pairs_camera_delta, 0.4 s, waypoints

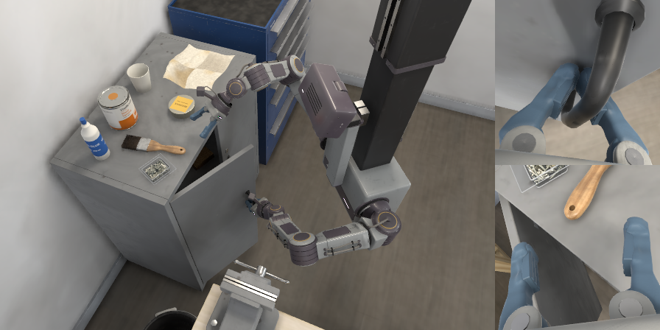R -159 -128 1271, -71 64 28, -44 -72 53, 72. L 9 152 1590, -56 -20 80, 73 -58 37, 0. Camera 1464, -4 -57 -82

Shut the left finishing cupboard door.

R: position x=+0 y=+0 z=+0 rotation rx=+0.0 ry=+0.0 rz=-0.1 | L: position x=-82 y=-68 z=+49 rotation rx=+1.5 ry=-3.0 rz=-1.9 grip=+1
